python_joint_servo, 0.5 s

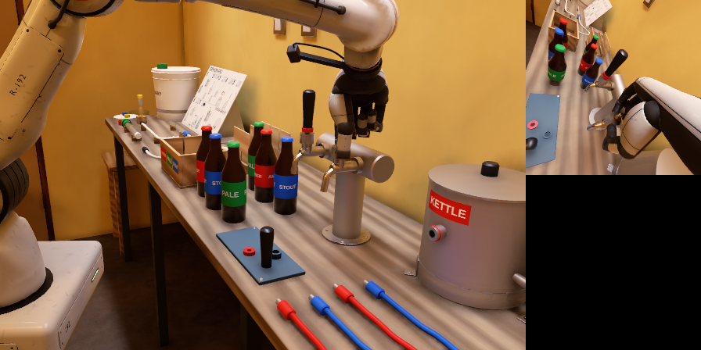R joints -4 26 77 14 83 -107, 665 180 212, -1 0 -100, 23 97 0, 12, tips 23 41 154, 26 87 156, 9 61 96, -14 57 86, -30 57 77. Torso joints 412. Base. Camera 449 -704 467, 7 95 -31, 100 -6 1
arm.servo_j([-0.075, 0.448, 1.339, 0.240, 1.449, -1.873])
arm.gripper.move(0.012)
arm.move_thumb(0.023, 0.041, 0.154)
arm.move_index(0.026, 0.087, 0.156)
arm.move_middle(0.009, 0.061, 0.096)
arm.move_ring(-0.014, 0.057, 0.086)
arm.move_little(-0.030, 0.057, 0.077)
torso.move(0.412)
base.move(0.000, 0.000, 0.000)

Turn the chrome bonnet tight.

arm.servo_j([-0.157, 0.207, 1.672, 0.214, 0.837, -0.946])
arm.gripper.move(0.000)
arm.move_thumb(0.027, 0.058, 0.149)
arm.move_index(0.028, 0.072, 0.150)
arm.move_middle(0.009, 0.062, 0.091)
arm.move_ring(-0.015, 0.059, 0.081)
arm.move_little(-0.030, 0.058, 0.073)
